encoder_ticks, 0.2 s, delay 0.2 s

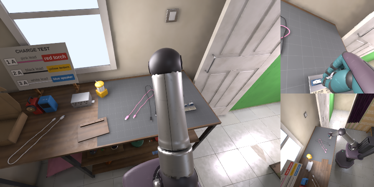R joints 6 45 -26 111 -16 -11 39, 511 -249 85, 2 -5 -100, 76 -65 4, 0, tips 15 39 125, 16 53 126, 7 44 72, -10 41 64, -21 40 58. Torso joints 704. Base. Camera 19 132 809, 65 -18 -74, -26 -97 0
2112,2564,1754,3313,1866,1918,2488,0,15,39,125,16,53,126,7,44,72,-10,41,64,-21,40,58,704,0,0,2048

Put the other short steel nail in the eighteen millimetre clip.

2105,2581,1749,3312,1876,1903,2489,0,15,41,124,17,51,126,7,44,72,-10,41,64,-22,40,59,704,0,0,2048
